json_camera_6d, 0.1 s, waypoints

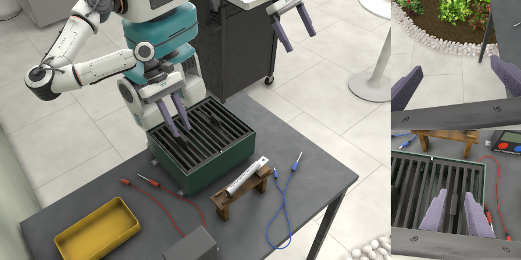R -43 -2 1061, 40 88 26, -80 48 -37, 34. L 390 -331 1267, 50 85 18, -75 52 -42, 128. Base. Camera 1718, -7 -68 -73
{"right": {"position": [-0.043, -0.002, 1.061], "rotation": [0.446, 0.063, -0.893, -0.799, 0.477, -0.366], "gripper": 0.034}, "left": {"position": [0.390, -0.331, 1.267], "rotation": [0.447, -0.072, -0.892, -0.745, 0.522, -0.416], "gripper": 0.128}, "base": [0.000, 0.000, 0.000]}

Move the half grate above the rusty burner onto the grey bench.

{"right": {"position": [-0.043, -0.002, 1.061], "rotation": [0.445, 0.059, -0.893, -0.798, 0.479, -0.366], "gripper": 0.034}, "left": {"position": [0.390, -0.331, 1.267], "rotation": [0.447, -0.072, -0.892, -0.745, 0.523, -0.415], "gripper": 0.128}, "base": [0.000, 0.000, 0.000]}
